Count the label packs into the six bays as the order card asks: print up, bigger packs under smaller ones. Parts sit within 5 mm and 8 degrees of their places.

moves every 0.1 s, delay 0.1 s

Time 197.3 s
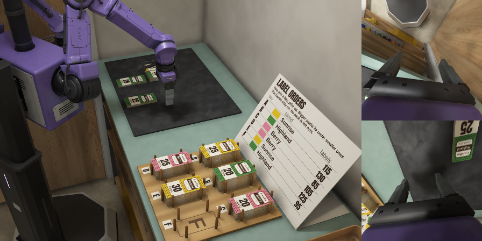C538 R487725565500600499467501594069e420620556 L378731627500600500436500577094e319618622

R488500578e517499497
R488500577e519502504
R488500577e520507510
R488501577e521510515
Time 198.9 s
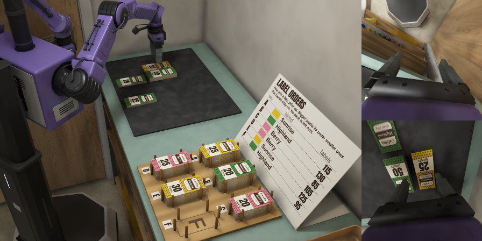C538 R473733655500600499466501594069e442650583 L378731627500600500436500577094e319618622

R500509504e502507504
Re501502501
hold
hold
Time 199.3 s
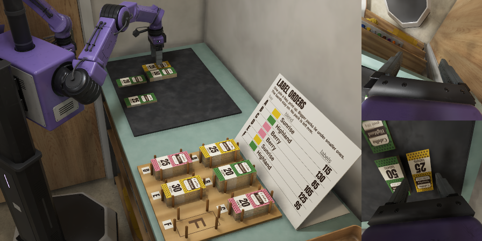C538 R473735656500600500466500594069e443651583 L378731627500600500436500577094e319618622

hold
R499506500
R498513501
R498519501
R499521501
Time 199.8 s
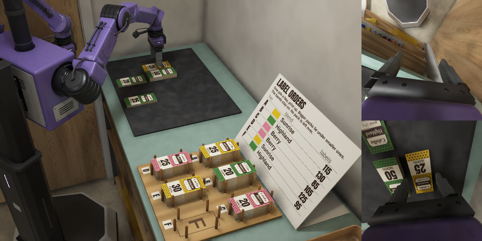C538 R473738656500600500466499594069e443652584 L378731627500600500436500577094e319618622

R500519500
R500517500
R500512499
R500508500
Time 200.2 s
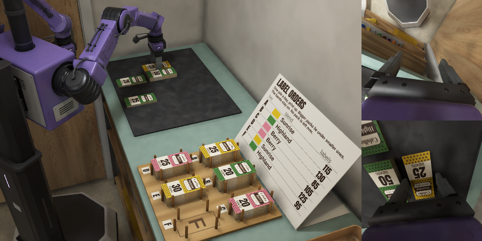C538 R473744657500600500467500594069e443655585 L378731627500600500436500577094e319618622

hold
hold
hold
R500500500500500500460
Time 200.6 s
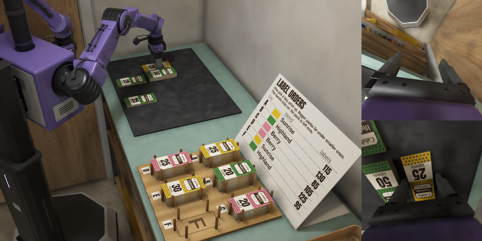C538 R473745657500600500467500594069e443656586 L378731627500600500436500577094e319618622

R500500500500500500460
R500500500500500500460
R500500500500500500490
R500498499500500500490
R500490499500500500490
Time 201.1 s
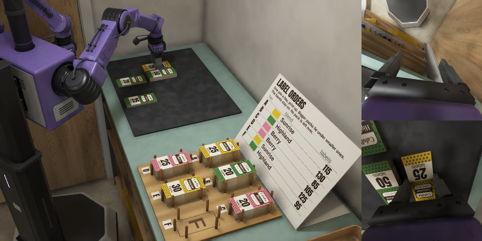C538 R473745657500600500467500594057e443656586 L378731627500600500436500577094e319618622

R500479498
R501464493
R502453484
R505451468
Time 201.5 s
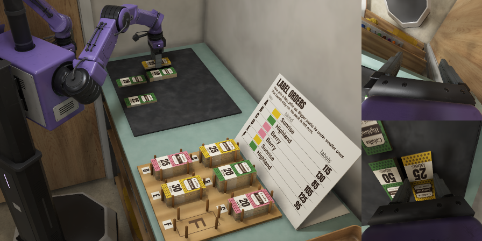C538 R473736655500600501467499594057e442650583 L378731627500600500436500577094e319618622

R507457452
R509469439
R510480432
R511490428
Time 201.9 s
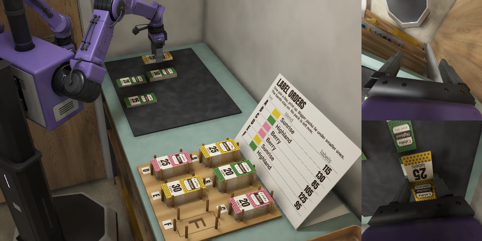C538 R475725641500600501467499594057e441637574 L378731627500600500436500577094e319618622

R511496427
R511499427
R511500427
R511500426
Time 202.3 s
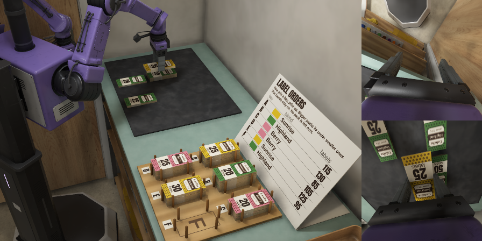C538 R479724618500600501466499594057e440625560 L378731627500600500436500577094e319618622

R511501426
R511501426
R511501426
R510501426e482488472
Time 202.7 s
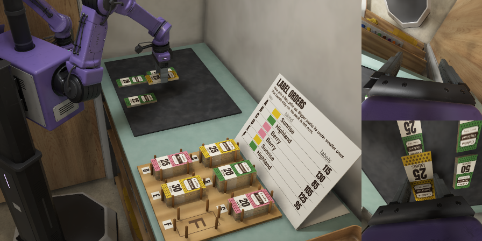C538 R482724595500600501466499594057e440618545 L378731627500600500436500577094e319618622

R510501426e462492498
R511500427e453496518
R512499428e459500522
R512499429e474501515
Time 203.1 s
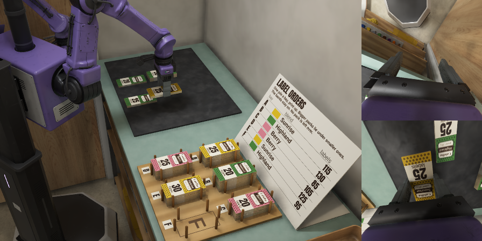C538 R486724569499600501466499594057e428615541 L378731627500600500436500577094e319618622

R512500427e488501506
R512500426e498499499
R512500426e505499495
R511500427e510500499
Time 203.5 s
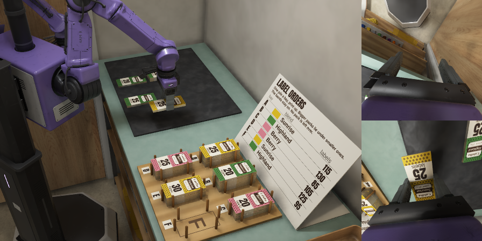C538 R490724546499600502466498594057e426615541 L379731627500600500436500577094e319618622

R511501427e515503505
R511501427e521506510
R512501426e528508511
R512500426e534510510
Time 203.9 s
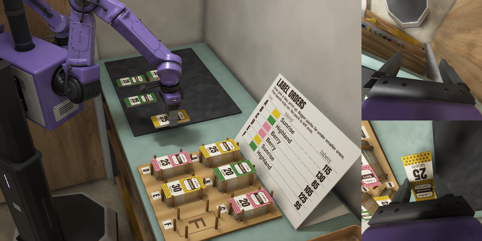C538 R493725523500600502466498594057e432616542 L378731627500600500436500577094e319618622

R512500426e540512507
R511500426e544513502
R512499426e544512490
R512499425e545514483
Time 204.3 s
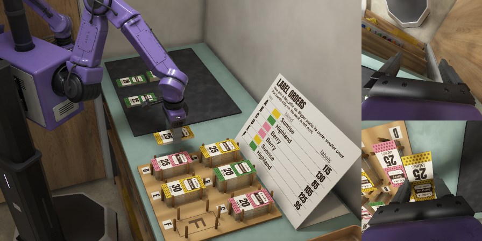C538 R497725500500600502466498594057e445619542 L378731627500600500436500577094e319618622

R512500425e541513472
R511501425e539514465
R511502426e538517464
R510503430e535518463
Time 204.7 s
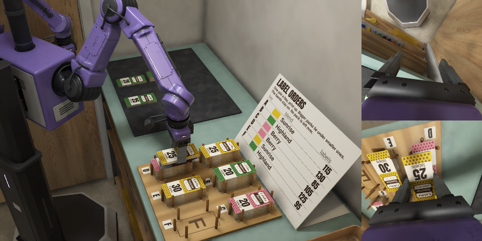C538 R501725477500600502466498594057e458624532 L378731627500600500436500577094e319618622

R509505436e533521467
R508507450e528520475
R505509465e521517483
R503508480
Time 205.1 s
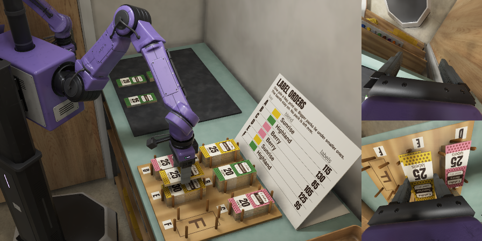C538 R503727461500600501467498594057e466628523 L378731627500600500436500577094e319618622

R501506491
hold
hold
hold
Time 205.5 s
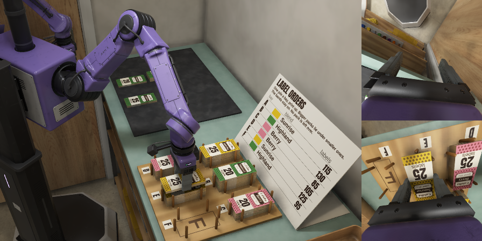C538 R504729457500600500466500594057e469631521 L378731627500600500436500577094e319618622

R501503500
R502505500
R502508500
R501509500
R500510500
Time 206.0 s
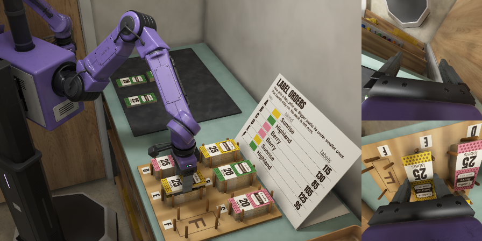C538 R504731457500600500466500594057e470632520 L378731627500600500436500577094e319618622

R500509501
R500507500
R500505500500500500512
hold
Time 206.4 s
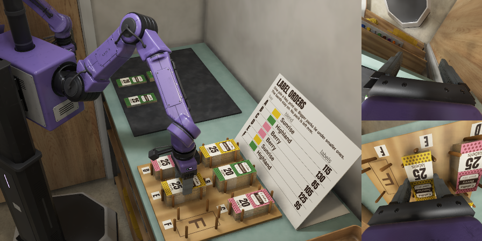C538 R504734457500600500467500594066e471633519 L378731627500600500436500577094e319618622

hold
hold
hold
Re495495495
Re489491487
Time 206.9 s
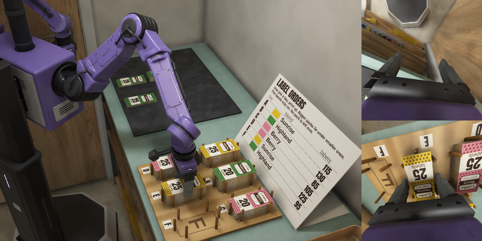C538 R504734457500600500467500594069e471633519 L378731627500600500436500577094e319618622

Re484487481
R500499500e481487478
R500492501e480486483
R500483503e480486493
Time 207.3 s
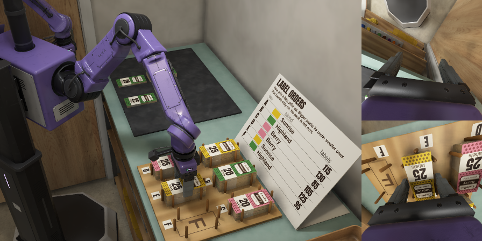C538 R504734457500600501466499594069e465629513 L378731627500600500436500577094e319618622

R498475516
R495473533
R493477552
R491484563
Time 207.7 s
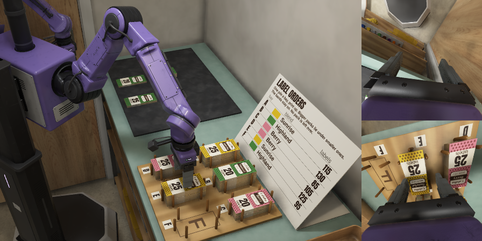C538 R503726465500600500467500594069e458623518 L378731627500600500436500577094e319618622

R490492569
R490497571
R490500572e473494548
R490501572e472497546
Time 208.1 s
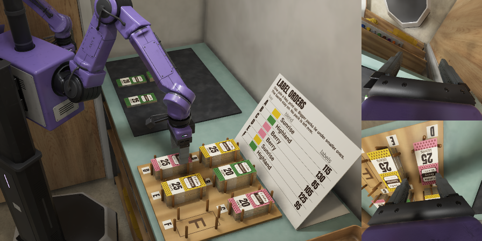C538 R500724487500600500467500594069e450620533 L378731627500600500436500577094e319618622

R489501572e471499544
R489501572
R489501572
R490501572
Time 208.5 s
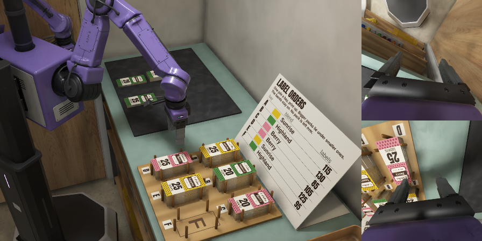C538 R497724510500600500467500594069e440619547 L378731627500600500436500577094e319618622

R490501572
R490501572
R490501572e467509528
R489502572e471505517
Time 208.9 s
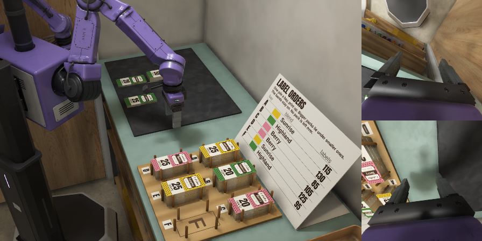C538 R494724533500600499467501594069e429621557 L378731627500600500436500577094e319618622

R490502572e476500504
R490501572e483494491
R490500572501500500500e489494490
R490500572e496494490
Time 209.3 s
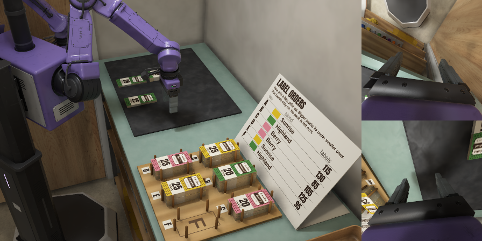C538 R491725555500600499467501594069e422621558 L378731627500600500436500577094e319618622

R490500573e504495491
R490501574e509497494
R491500574e513500498
R491500573e517502501
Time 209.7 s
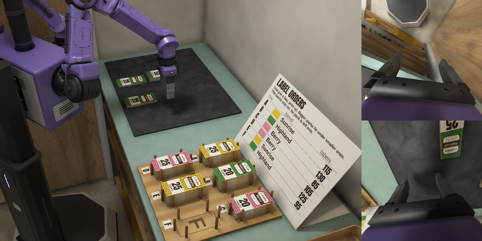C538 R488725575500600499467501594069e422621557 L378731627500600500436500577094e319618622

R490500573e519505506
R490501573e520508511
R490501573e519512516
R490501573e519515520
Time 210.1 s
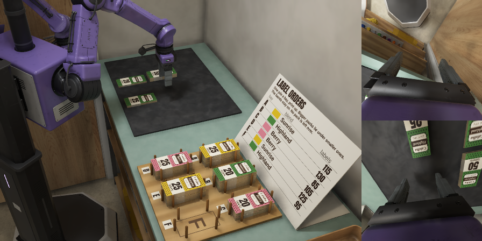C538 R485725598500600499467501594069e427622559 L378731627500600500436500577094e319618622

R490502573e519519523
R490505573e521522525
R490511570e522527527
R491516565e523530528
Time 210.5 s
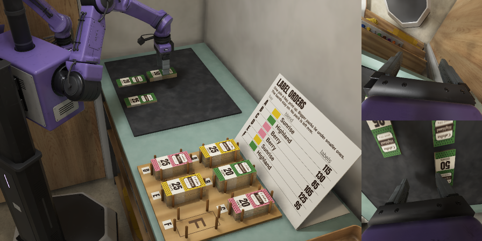C538 R482726624500600499467501594069e435630568 L378731627500600500436500577094e319618622

R493521551e518529524
R495522534
R498519518
R499512508
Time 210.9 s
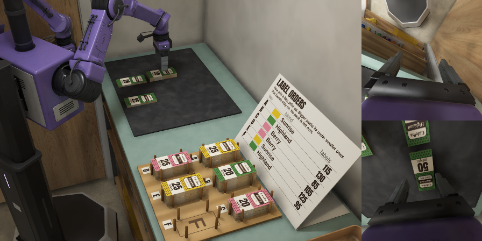C538 R480733637500600499467501594069e440638575 L378731627500600500436500577094e319618622

R500506503
hold
hold
hold
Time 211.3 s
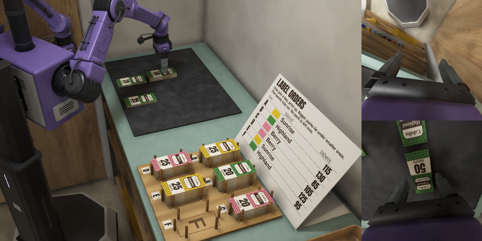C538 R480735638500600500467500594069e440639576 L378731627500600500436500577094e319618622

hold
R499507499
R498513499
R498520499
R499521500
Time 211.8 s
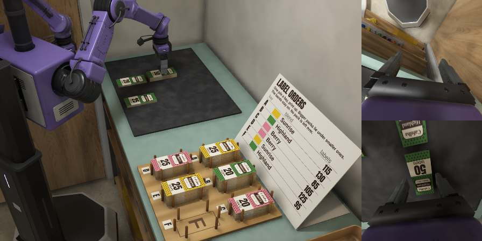C538 R480738638500600500467500594069e440640577 L378731627500600500436500577094e319618622

R500520500
R500517500
R500512500
R500508500
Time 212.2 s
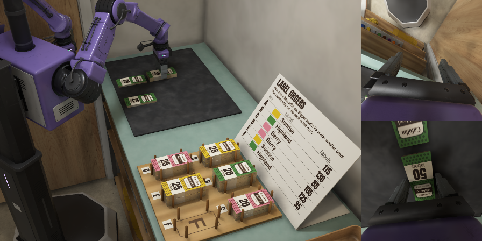C538 R480743637500600500467500594069e441642578 L378731627500600500436500577094e319618622

R500504500
hold
hold
R500500500500500500460
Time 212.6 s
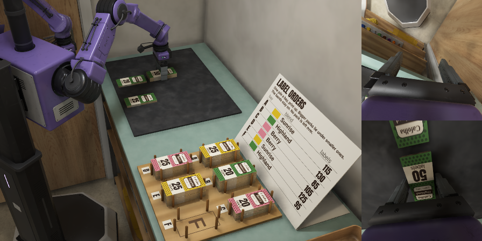C538 R480745638500600500467500594069e442643579 L378731627500600500436500577094e319618622

R500500500500500500460
R500500500500500500460
R500500500500500500490
R500498500500500500490
R500490500500500500490
R500479498
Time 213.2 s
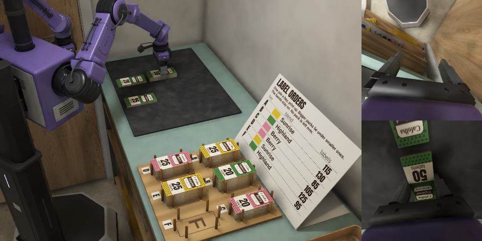C538 R480744638500600500467500594057e442643579 L378731627500600500436500577094e319618622

R501463492
R502452483
R505451466
R508456451
